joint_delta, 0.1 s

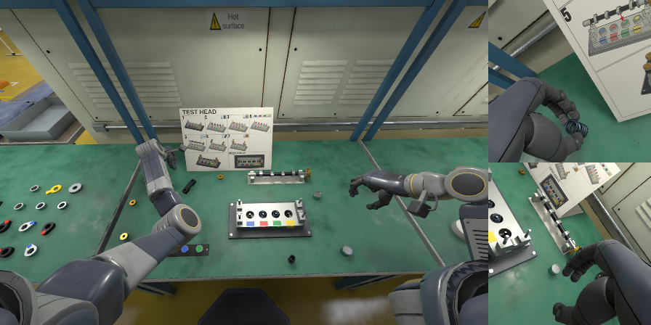R joints 100 54 -72 109 78 -84 -30, 382 -370 221, 0 1 -100, 86 51 0, 37, tips 16 21 124, 23 73 125, 6 73 125, -10 40 66, -21 39 60. L joints -9 47 47 53 -22 -54 -17, 666 323 67, 1 0 -100, -97 -23 -1, 15, tips 15 -32 124, 24 -62 125, 6 -62 125, -10 -41 57, -22 -41 52. Torso joints 652. Base. Camera 112 -2 711, 66 -1 -75, -2 -100 0

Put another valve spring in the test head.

R500500500501499500500500t500501500i500499500m500500500r500500500l500500500 L409448499607506448538485t501491498i499504499m500504499r499499499l501501500 B500500500
